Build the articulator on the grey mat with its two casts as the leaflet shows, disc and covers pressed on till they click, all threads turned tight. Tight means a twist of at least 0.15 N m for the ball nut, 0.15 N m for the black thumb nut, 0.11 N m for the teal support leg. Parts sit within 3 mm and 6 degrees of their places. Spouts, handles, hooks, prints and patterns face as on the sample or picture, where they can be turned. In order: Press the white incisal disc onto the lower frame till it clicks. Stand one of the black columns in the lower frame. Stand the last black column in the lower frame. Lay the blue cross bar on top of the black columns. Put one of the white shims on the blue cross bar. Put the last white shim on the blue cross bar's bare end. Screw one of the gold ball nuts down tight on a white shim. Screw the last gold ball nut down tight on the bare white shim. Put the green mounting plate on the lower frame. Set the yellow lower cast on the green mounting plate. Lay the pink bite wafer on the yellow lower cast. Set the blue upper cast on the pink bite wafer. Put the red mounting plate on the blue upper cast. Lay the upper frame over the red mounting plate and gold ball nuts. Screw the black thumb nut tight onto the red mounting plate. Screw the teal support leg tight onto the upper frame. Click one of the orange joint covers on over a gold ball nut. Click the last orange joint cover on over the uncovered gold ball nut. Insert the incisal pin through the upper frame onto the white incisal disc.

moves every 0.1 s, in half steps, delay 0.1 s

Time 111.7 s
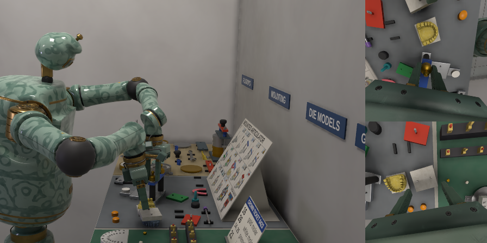C511 R477629565519598504521500402073e441571495 L481623608500600501410500543024e462552676

L498500498500606500500
L498500498500606500500
L498500498500606500500
L498500498500606500500
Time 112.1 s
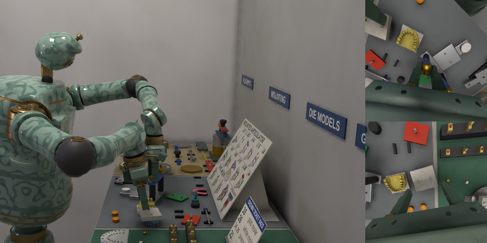C511 R477629565519598504521500402073e441571495 L481623608500600501468499595024e461549675

L498500498500606500500
L498500498500600500510
L498498498500562500500
L498498498500514500500
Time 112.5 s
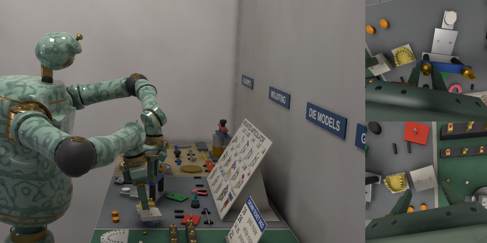C511 R477629565519598504521500402073e441571495 L481623608500600501540499592034e461547674

L500498500500458500500
L500498502500416500500
L500498502500396500500
L498498502500394500500
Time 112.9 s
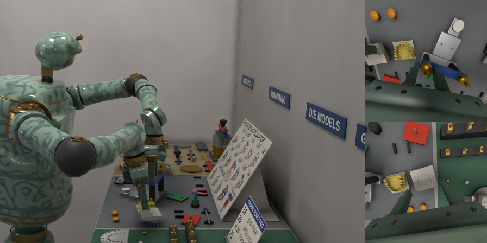C511 R477629565519598504521500402073e441571495 L481623608500600501502499600034e461548674

L498500500500394500500
L500500500500394500500e502512506
L500498500500394500500
L500498502500396498500
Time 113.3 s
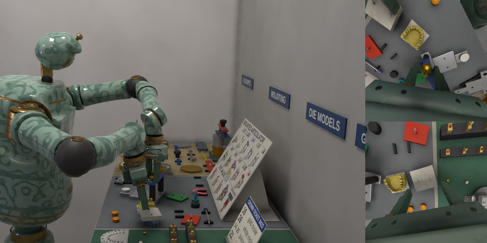C511 R477629565519598504521500402073e441571495 L481623608500600501430499571034e462550675

L498500502500394498500
L498500500500394500500
L498500500500394500500
L498500500500394500500
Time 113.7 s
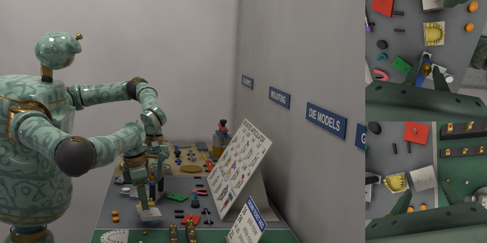C511 R477629565519598504521500402073e441571495 L481623608500600501400500499034e462551676

L498498500498396500500
L500498500500394500500e502518508
L500500502500394500500
L498500500500394500500
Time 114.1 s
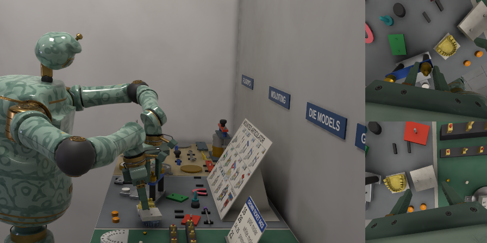C511 R477629565519598504521500402073e441571495 L481623608500600500431500428034e462555677

L498498500500394500500
L498500500500394500500
L500500500500394500500
L498500500500394500500
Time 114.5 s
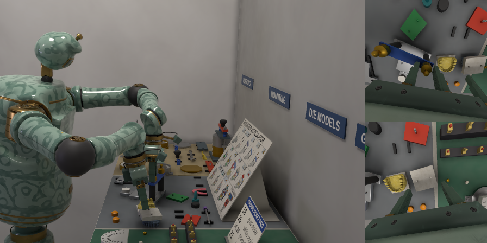C511 R477629565519598504521500402073e441571495 L481623608500600500504500400034e463558678

L500498500500394500500
L498500500500394500500
L498500500500394500500
L500500500500396500500
